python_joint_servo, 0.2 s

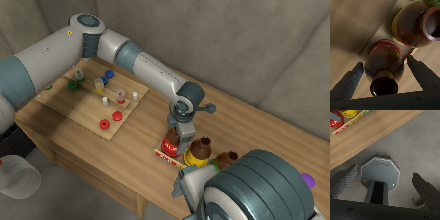R joints 104 18 -80 117 -72 96 -78, 442 -4 389, 0 0 -100, 0 -100 0, 128. L joints 73 50 -88 104 77 -82 48, 580 297 95, 0 0 -100, -10 -99 0, 100. Torso joints 801. Base. Camera 334 -5 848, 28 48 -83, 92 -37 10
right.servo_j([1.817, 0.307, -1.399, 2.044, -1.249, 1.678, -1.367])
right.gripper.move(0.128)
left.servo_j([1.273, 0.876, -1.532, 1.813, 1.337, -1.433, 0.845])
left.gripper.move(0.100)
torso.move(0.801)
base.move(0.000, 0.000, 0.000)

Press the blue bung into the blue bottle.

right.servo_j([1.818, 0.307, -1.399, 2.045, -1.249, 1.678, -1.366])
left.servo_j([1.322, 0.890, -1.504, 1.848, 1.383, -1.490, 0.857])
